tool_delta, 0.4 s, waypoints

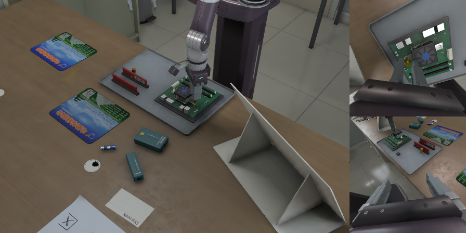R -138 845 1553, 21 59 -78, -96 -2 -27, 94. L 74 923 1077, 0 100 0, -28 0 96, 23. Base. Camera 1002, 0 69 72, 100 0 0

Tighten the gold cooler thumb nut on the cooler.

R500500500500500500500 L500500500500500498484 B500500500
